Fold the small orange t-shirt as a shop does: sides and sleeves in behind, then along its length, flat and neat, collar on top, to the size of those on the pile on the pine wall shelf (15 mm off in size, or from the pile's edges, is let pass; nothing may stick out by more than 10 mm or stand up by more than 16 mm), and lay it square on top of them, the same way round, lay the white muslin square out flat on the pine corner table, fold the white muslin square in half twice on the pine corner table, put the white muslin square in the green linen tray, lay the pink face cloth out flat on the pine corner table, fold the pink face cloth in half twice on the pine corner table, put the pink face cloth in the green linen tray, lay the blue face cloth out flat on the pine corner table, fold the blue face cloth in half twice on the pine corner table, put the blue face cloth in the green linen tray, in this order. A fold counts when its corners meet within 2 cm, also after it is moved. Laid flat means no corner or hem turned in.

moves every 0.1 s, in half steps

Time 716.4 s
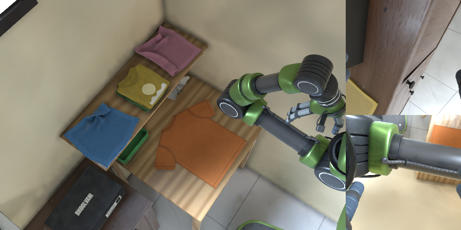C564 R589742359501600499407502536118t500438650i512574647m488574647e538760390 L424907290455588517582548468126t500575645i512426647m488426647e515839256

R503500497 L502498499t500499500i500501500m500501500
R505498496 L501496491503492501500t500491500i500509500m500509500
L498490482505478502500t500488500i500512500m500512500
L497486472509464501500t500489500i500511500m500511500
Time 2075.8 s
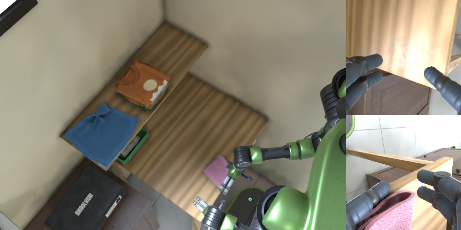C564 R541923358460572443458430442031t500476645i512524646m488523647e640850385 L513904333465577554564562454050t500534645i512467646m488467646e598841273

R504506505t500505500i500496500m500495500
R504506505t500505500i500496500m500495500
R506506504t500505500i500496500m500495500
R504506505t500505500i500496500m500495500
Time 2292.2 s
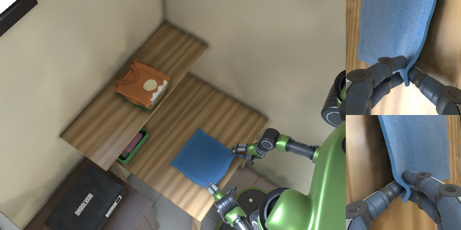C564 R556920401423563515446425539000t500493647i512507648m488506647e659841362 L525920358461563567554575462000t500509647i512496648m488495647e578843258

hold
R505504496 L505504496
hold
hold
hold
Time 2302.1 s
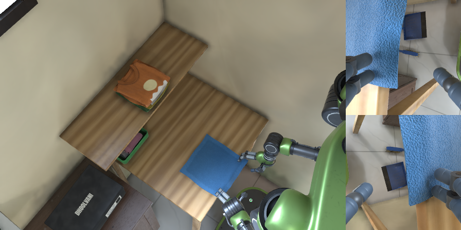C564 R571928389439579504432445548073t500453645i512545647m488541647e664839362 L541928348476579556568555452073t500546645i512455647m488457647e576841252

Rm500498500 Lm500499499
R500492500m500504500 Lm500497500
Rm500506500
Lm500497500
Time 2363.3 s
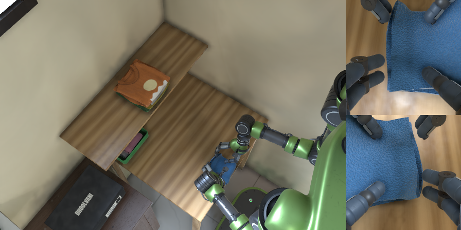C564 R540917395436575480428453551045t500469646i512531647m488531646e636850374 L528917378498575566572547449045t500532646i512469647m488469647e565851282

R537502473 L535502473
R529502480 L527502480
R518502485 L519500487
R512500492 L510500492
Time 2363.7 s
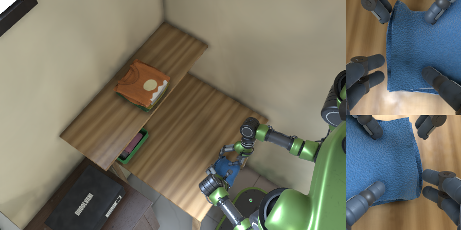C564 R544917392436575480428453551045t500469646i512531647m488531646e641849372 L532917375498575566572547449045t500532646i512469647m488469647e568850278

R507490496 L505490496
R503478497 L501478497
R504464499t500496500 L501464497
R501458497 L502458499
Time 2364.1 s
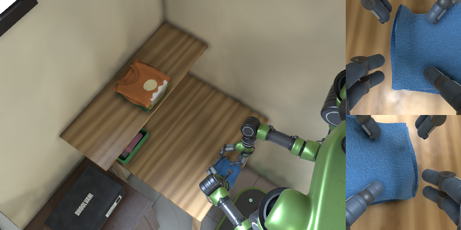C564 R544914392437575480428453551048t500465646i512531647m488531646e642849371 L532914375498575566572547449048t500534646i512469647m488469647e568850277

R501466497t500500499 L502466499t500500499
Rt500503500 Lt500498499
R502492499
Rt500503500 L500496500t500498500
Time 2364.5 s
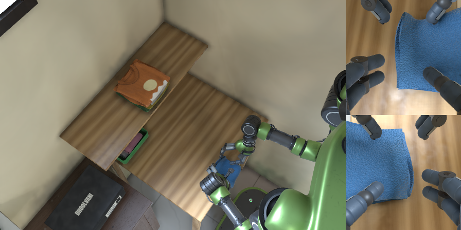C564 R545911392437575480428453551046t500468646i512531647m488531646e642849371 L532911375498575566572547448046t500533645i512469647m488469647e569850276

hold
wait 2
R514492491503500503500t500496500i500504500m500504500 L513494489504500505500t500504500i500496500m500496500
R526488483507500508500t500493500i500507500m500507500 L525488479508500510500t500507500i500493500m500493500
R538484474509500514500t500493500i500507500 L536484469511500513500t500507500m500493500
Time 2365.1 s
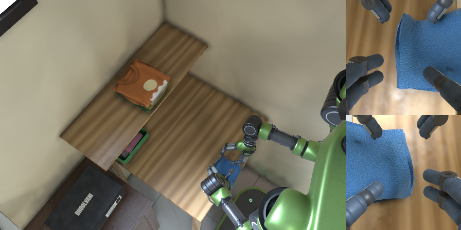C564 R546910391436574481429451551051t500466645i512533647m488533646e644848370 L533910374497574567571549449051t500535645i512467647m488467647e570849274

R543482471510500516500 L541482465511500515500
R542484469510500516500 L541484465511500515500
R542486469511500515500 L542488467511500515500
R541494471511500513500 L538494468511500513500
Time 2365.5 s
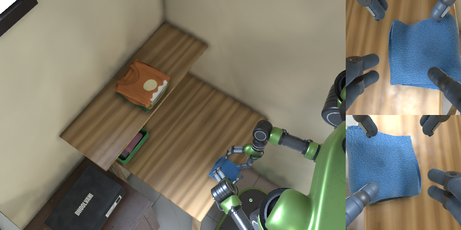C564 R552907386430569485433443548059t500461645i512538647m488537646e655844365 L539907369491570571567557452059t500539645i512463647m488462647e574846263

R541500471509500514500 L538500470508500512500
R540508474508500512500 L538508470508500512500
R540514474508500512500 L539514472508500512500
R538520474508500512500 L537518473508500512500
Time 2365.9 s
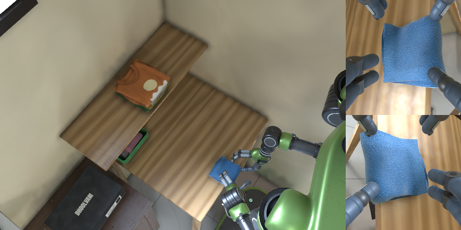C564 R558908382425565488437436545059t500461645i512538647m488537646e665839362 L545908364486565574563564455059t500539645i512463647m488462647e574842253

R534524476508500512500 L534524476508500510500
R529530480508500512500 L529530480508500510500
R522538484508500512500 L522538484508500512500
R516544490508500510500 L515544489508500512500
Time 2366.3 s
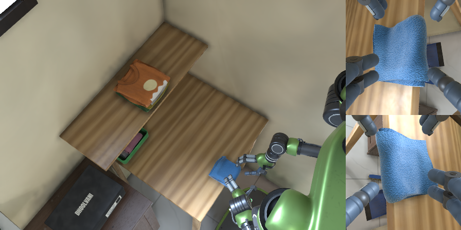C564 R563912379421561491442430542059t500461645i512538647m488537646e672835363 L550912361482561577559569458059t500539645i512463647m488462647e569839246

R509546495508500510500 L510546492508500512500
R503542497508500510500 L505542496508500510500
R502538499507500508500 L500538500507500508500
R498532501504500507500 L497532503506500506500
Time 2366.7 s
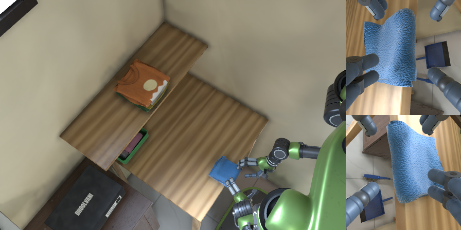C564 R564919378418557493446425539059t500461645i512538647m488537646e673835366 L551919360479557580554575461059t500539645i512463647m488462647e565839245

R497528503504500505500 L495528504504500505500
R497520503 L496520501
hold
R498504501501500502500
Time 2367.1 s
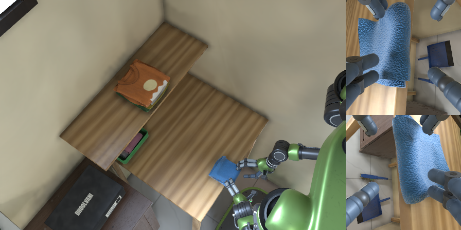C564 R564922378417555494447424537059t500461645i512538647m488537646e672836367 L551922360478555581553576463059t500539645i512463647m488462647e564839246

hold
R500500500
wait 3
L501500502
R499502503 L499500503
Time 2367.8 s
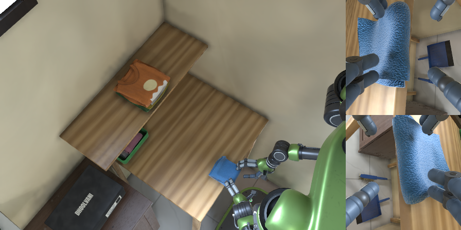C564 R563923379416554494448423537059t500461645i512538647m488537646e672836366 L550923360477555581553576463059t500539645i512463647m488462647e564840246

hold
hold
R500500500
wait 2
R496502501 L498504501501500502500
R490506501503500503500 L495506504503500503500
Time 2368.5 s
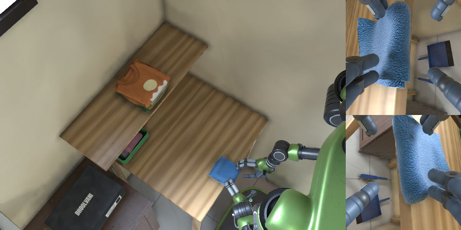C564 R563923379416554494448423537059t500461645i512538647m488537646e672836366 L550923361477555581553577463059t500539645i512463647m488462647e565840247

R486508503 L493508504504500505500
R484508503504500505500 L489508506504500507500
R479504512504500507500 L484504510505500509500
R472500518508500510500 L477502514508500510500
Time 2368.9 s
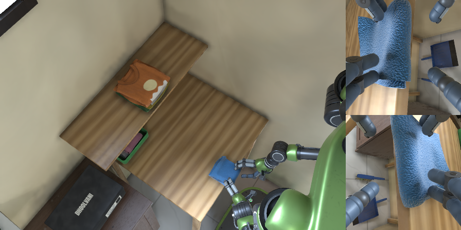C564 R561924379415553495449422536059t500461645i512538647m488537646e671837368 L549924361476553582550579464059t500539645i512463647m488462647e565840247

R467498522508500512500 L472500518508500512500
R466494524509500514500 L472498518508500512500
R474486517508500512500 L480488515508500512500
R485480511508500510500 L486480509508500510500
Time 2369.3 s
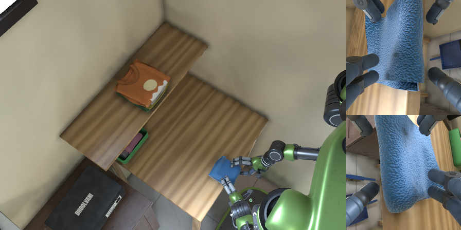C564 R556923383411546498455416532059t500461645i512538647m488537646e668838367 L545923364473547584545583468059t500539645i512463647m488462647e566841249

R495474504507500508500 L493472504507500508500
R500472500504500507500 L497468503504500507500
R500470500504500505500 L499466503504500505500
R500470500 L498468501
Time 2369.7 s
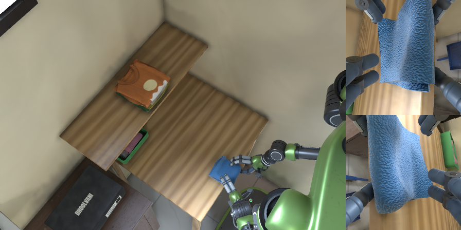C564 R555919383410543499459414529059t500461645i512538647m488537646e670837367 L544919365471543585541586471059t500539645i512463647m488462647e566840247

R499470503 L496468501
R497472503 L496470501
R497478503 L497478503
hold
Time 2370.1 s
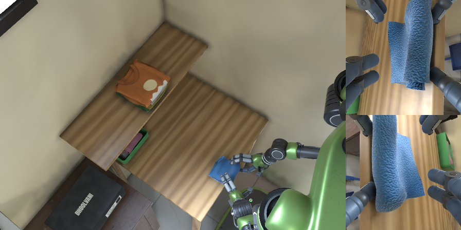C564 R555915384410543499459414529059t500461645i512538647m488537646e671836367 L543914365471542586541587471059t500539645i512463647m488462647e566839246

L500494500
hold
hold
L500500500
hold
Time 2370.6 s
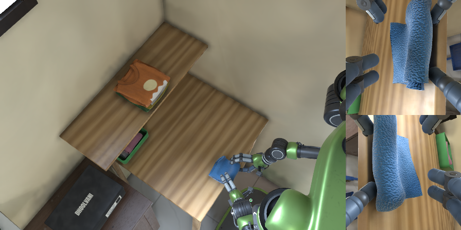C564 R555914384410543499459414529059t500461645i512538647m488537646e671836366 L543913365471542586541587471059t500539645i512463647m488462647e566839246

R496502501496500495500 L496502501494500496500
R495502504492500488500 L495502504490500489500
R491504505488500483500 L492504507488500483500
R491504505485500482500 L494502506487500481500
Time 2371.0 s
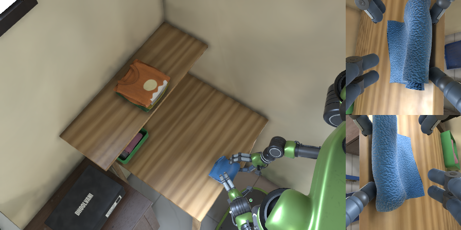C564 R554914384412548497454417532059t500461645i512538647m488537646e669837366 L543914366473548583546583467059t500539645i512463647m488462647e569840247

R495504504489500485500 L496502506490500484500
R497502503 L497500503
hold
hold
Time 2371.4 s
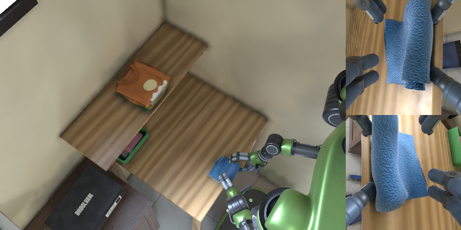C564 R554915384415552495450421536059t500461645i512538647m488537646e666839365 L542914366476552582550579464059t500539645i512463647m488462647e571841250

hold
hold
R502500499t500505500i500495500m500495500 L502502499t500495500i500505500m500505500
R502502499 L504504499
R503504497t500505500i500495500 L503506497t500495500i500505500m500505500
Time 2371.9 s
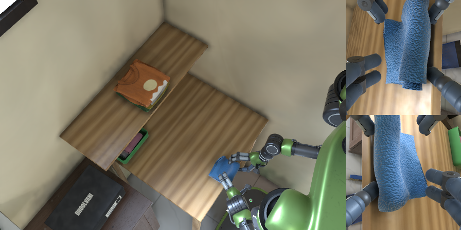C564 R554915384415552495450421536052t500465646i512534647m488534646e666839365 L542915366476552582550579464052t500535645i512466647m488466647e571841250

R503506497t500505500i500495500m500495500 L503506497t500495500i500505500m500505500
R505508496t500505500i500495500m500495500 L503506497t500495500i500505500m500505500
R505508496t500505500i500495500m500495500 L505506496t500495500i500505500m500505500
R505508496t500505500i500495500m500495500 L505506496t500495500i500505500m500505500
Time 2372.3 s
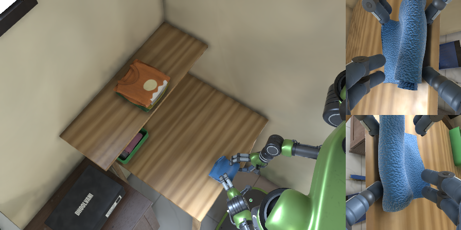C564 R554916384415552495450421536042t500470646i512529647m488529646e667839365 L543916366476552582550579464042t500530645i512471647m488471647e571841250

R503506497t500505500i500495500m500495500 L505506496t500495500i500505500m500505500
R504506499t500505500i500495500m500495500 L503506497t500495500i500505500m500505500
R504506499t500505500i500495500m500495500 L503506497t500495500i500505500m500505500
R506506498t500505500i500495500m500495500 L503506497t500495500i500505500m500505500
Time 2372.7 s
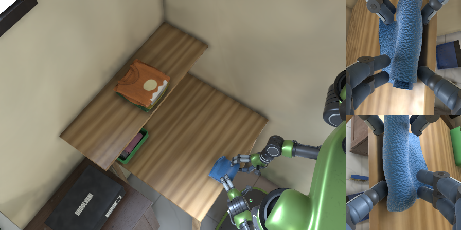C564 R555917383415552495450421536031t500476646i512524647m488523646e667838365 L544917365476552582550579464031t500524645i512477647m488476647e570841249

R505506496t500505500i500495500m500495500 L506506498t500495500i500505500m500505500
R505506496t500505500i500495500m500495500 L506508498t500495500i500505500m500505500
R503506497t500505500i500495500m500495500 L506508498t500495500i500505500m500505500
R503506497t500505500i500495500m500495500 L503506497t500495500i500505500m500505500
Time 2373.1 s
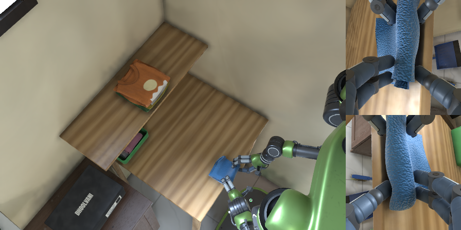C564 R556918383415552495450421536020t500481646i512518647m488518647e667838365 L544918365476552582550579464020t500519646i512482647m488482647e570841249

R503506497t500505500i500495500m500495500 L503506497t500495500i500505500m500505500
R505506496t500506500i500495500m500495500 L503506497t500495500i500505500m500505500
R506506498t500506500i500495500m500495500 L505506496t500495500i500505500m500506500
R506506498t500507500i500494500m500494500 L505506496t500494500i500505500m500506500
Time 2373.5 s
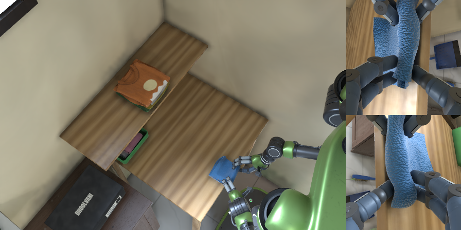C564 R556919382415552495450421536015t500484647i512515647m488516647e668838366 L545919364476552582550579464012t500515646i512486647m488486647e569840249

R504506499t500502499i500493499m500493499 L505506496t500494500i500506500m500506500
Ri500492499m500492499 Lt500493499i500507499m500507499
Rt500502498i500492499m500491499 Lt500498499i500507499m500508499
Ri500492499 Li500508498m500509498
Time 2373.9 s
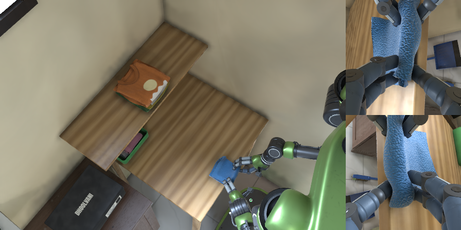C564 R557920382415552495450421536014t500481647i512512648m488512648e668838366 L545919364476552582550579464009t500515647i512489648m488489648e569840249

Ri500492499m500496499 Lt500493498i500505498m500506498
Ri500491498m500497498 Lt500486495i500508496m500508496
Rt500508497i500494497m500493497 Lt500481493i500511495m500511495
Rt500513495i500491495m500489495 Lt500481492i500513494m500513494
Rt500517493i500487494m500485494
Rt500517493i500486494m500485494 Lt500483492
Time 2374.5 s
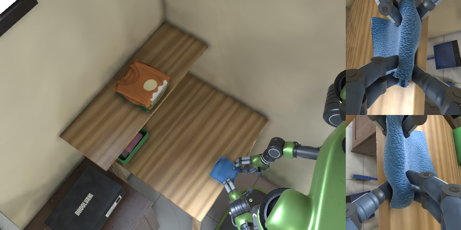C564 R557920382415552495450421536010t500483646i512509648m488511647e668838366 L545919364476552582550579464006t500512647i512489647m488490648e569840249

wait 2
R500492500503500501500 L498492501501500502500
R500484500504500505500 L495484504503500503500
R500476500504500507500 L493476504504500505500
R500472500504500507500 L493474504504500507500
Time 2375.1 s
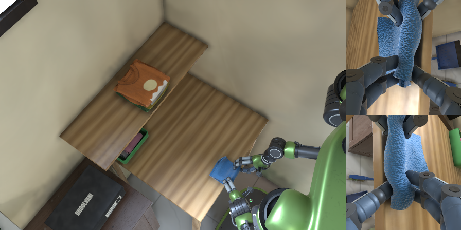C564 R557917382414550496452419534010t500483646i512510648m488510647e669837366 L545917364475551583549580465006t500512646i512489647m488490648e569840248

R498470501504500507500 L493472504504500507500
R497470503504500507500 L492472507504500507500
R492470507504500507500 L488470508504500507500
R488468508504500505500 L487468511504500507500
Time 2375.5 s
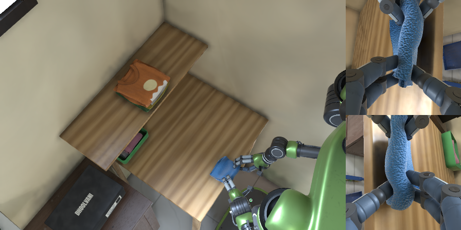C564 R556913383412547497455417532009t500483645i512510648m488510647e671836366 L543913365473548584546583467005t500512646i512489647m488490648e569839247

R487466511504500505500 L485466511504500507500
R485464511504500505500 L483464512
R481464513504500505500 L481464513504500505500
R479464513504500505500 L479464513504500505500
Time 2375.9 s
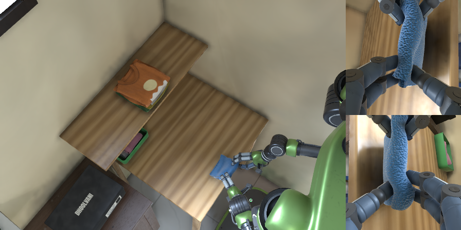C564 R554908384411545498456415531009t500484645i512510648m488510647e671836365 L541908367472546585543584469005t500512646i512489647m488490648e570839247

R476464517504500505500 L475464515504500505500
R474466517504500505500 L474466515504500505500
R472466518504500505500 L470466519504500505500
R470466519504500505500 L468468519504500505500
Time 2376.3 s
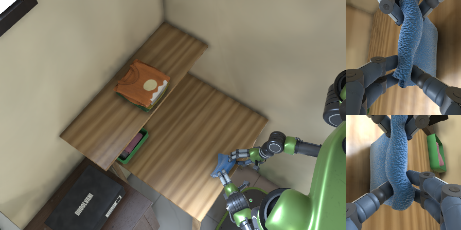C564 R549902387410543499459414529009t500484645i512510648m488510647e670837364 L537902370471543586541586471005t500512646i512489648m488490648e573840249

R468466519504500505500 L467466520
R468466519 L467466520504498505500
R465468520503500503500 L464466519
R461466522504500505500 L462466519502500506500
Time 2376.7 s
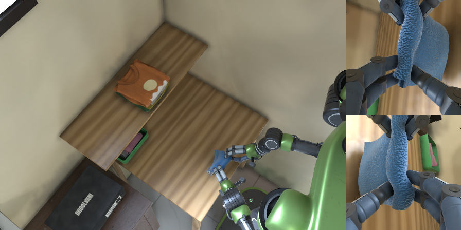C564 R544897390409541500461412528009t500484645i512510648m488510647e666839364 L531896373470541586539588472005t500512646i512489648m488490648e575841252

R455466522 L455464522502500506500
R448464522504500505500 L448464522504500505500
R443462524504500505500 L440464523504500505500
R437462526504500505500 L434462524504500505500
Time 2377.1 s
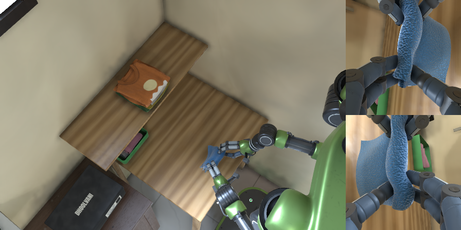C564 R536891394408538501463411526009t500484645i512510648m488510647e661842366 L523891376469538587537589474005t500512646i512489648m488490648e577843258

R435462526504500505500 L432462525504500505500
R433462527504500505500 L431460526504500505500
R432462525504500505500 L431462526504498505500
R431464526504500505500 L431464526504498505500
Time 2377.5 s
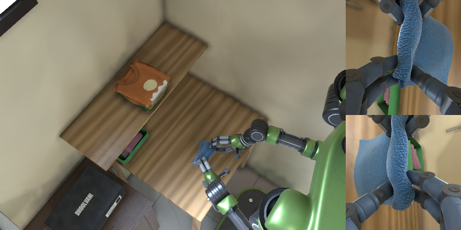C564 R525885398407536501466409524009t500484645i512510648m488510647e653846370 L512885381468536588535591476005t500512646i512489648m488490648e577846267

R431466526504500505500 L431466526504498505500
R431470526504500505500 L431470526502500506500
R431472528504500505500 L429472526502500506500
R429474528504500505500 L429476526502500506500
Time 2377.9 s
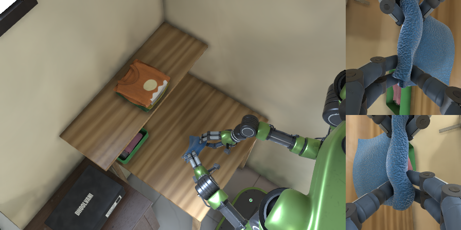C564 R514881402406533502468408523009t500484645i512510648m488510647e643849374 L501880385467534588532592477005t500512646i512489648m488490648e573849275

R429476528504500505500 L429476526504500505500
R429476528 L429476526504500505500
R429476526503500503500 L429476526504500505500
R429476526504500505500 L427476527
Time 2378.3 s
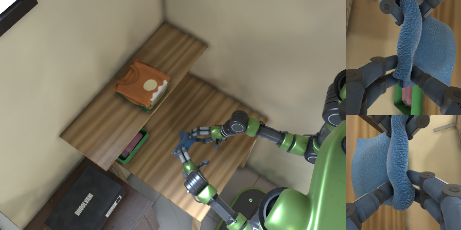C564 R502877407405531502470407521009t500484645i512510648m488510647e632851378 L490877389466531589530593479005t500512646i512489648m488490648e567851283

R429476526 L429476526502500506500
R435478526504500505500 L432476525
R453482518 L451482517501500504500
R474488511
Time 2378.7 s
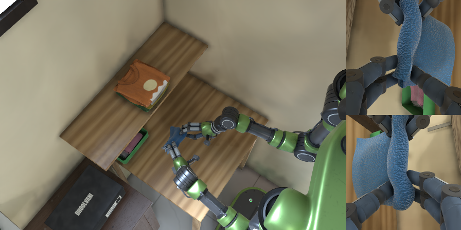C564 R492874411404529503472406520009t500484645i512510648m488510647e622852382 L480874393466530589528594479005t500512646i512488648m488490648e559852291

hold
L500496500
hold
hold
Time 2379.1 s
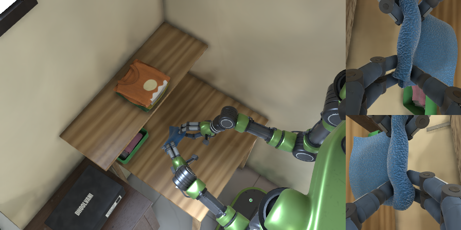C564 R492873411404529503472406520009t500484645i512510648m488510647e620852382 L479873393466529589528594480005t500512646i512488648m488490648e558852291

hold
hold
hold
R504498499
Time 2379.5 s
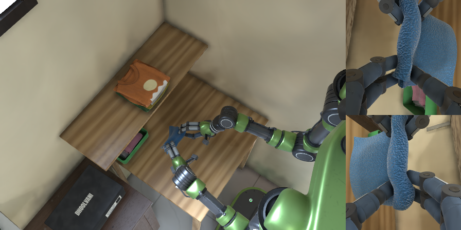C564 R492874411404529503472406520009t500484645i512510648m488510647e620852382 L479874394466529589528594480005t500512646i512488648m488490648e558852291

hold
hold
L501498497
hold
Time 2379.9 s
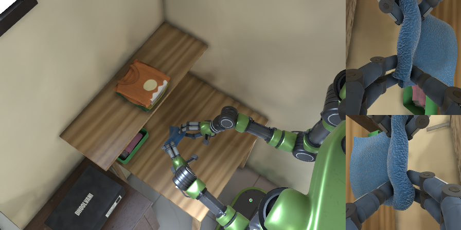C564 R492873411404529503472406520009t500484645i512510648m488510647e620852382 L479873393466529589528594480005t500512646i512488648m488490648e558852291

hold
hold
B500504500
B501516500
